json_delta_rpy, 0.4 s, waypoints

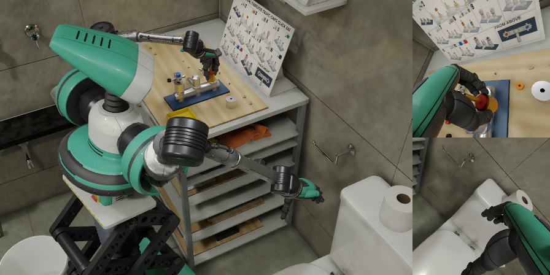R 362 -468 934, 0 0 -100, 100 0 0, 96, tips 15 -12 123, 21 106 124, 4 106 125, -13 107 122, -28 104 102. L 581 200 967, 0 1 -100, -94 -33 0, 25, tips 14 -24 124, 24 -64 126, 6 -64 125, -10 -43 56, -22 -41 51. Base. Camera -407 -1041 2045, 45 59 -67, 77 -63 -4

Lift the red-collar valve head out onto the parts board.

{"right": {"position": {"x": -0.4, "y": 0.1, "z": -1.0}, "rotation": {"roll": 0.0, "pitch": 0.1, "yaw": 0.0}}, "left": {"position": {"x": -17.1, "y": -17.1, "z": -19.5}, "rotation": {"roll": -0.2, "pitch": 0.1, "yaw": -25.4}, "grip": 0.10, "thumb": {"thumb_x": 1.9, "thumb_y": -18.2, "thumb_z": -4.1}, "index": {"index_x": -1.8, "index_y": 11.0, "index_z": -3.3}, "middle": {"middle_x": 0.0, "middle_y": 8.0, "middle_z": -3.0}, "ring": {"ring_x": -0.3, "ring_y": 0.5, "ring_z": 0.1}, "little": {"little_x": 0.6, "little_y": 0.5, "little_z": 0.4}}, "base": {"forward": 0.0, "left": -0.2, "turn_left": 0.0}}
